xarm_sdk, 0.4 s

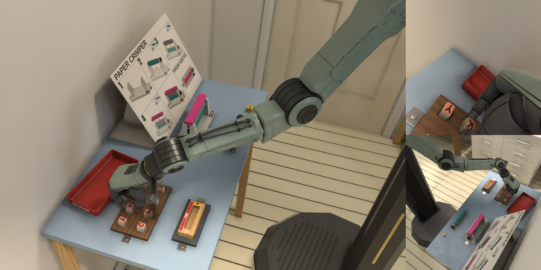R 557 503 36, 0 0 -100, 98 21 0, 7, tips 20 36 149, 21 71 150, 8 53 89, -13 48 79. Camera 49 1020 992, 34 -63 -69, -87 -50 3
arm.set_servo_cartesian([556.7, 503.3, 35.6, 179.9, 0.2, 102.2])
arm.set_gripper_position(49)
arm.move_thumb(19.7, 36.3, 148.8)
arm.move_index(21.3, 71.3, 149.8)
arm.move_middle(8.0, 52.6, 88.7)
arm.move_ring(-13.2, 48.5, 79.0)

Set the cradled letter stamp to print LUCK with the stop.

arm.set_servo_cartesian([556.7, 503.5, 40.0, 179.9, 0.2, 102.2])
arm.set_gripper_position(0)
arm.move_thumb(20.7, 51.2, 143.8)
arm.move_index(23.5, 57.9, 145.9)
arm.move_middle(8.0, 52.2, 82.0)
arm.move_ring(-13.2, 48.5, 73.3)
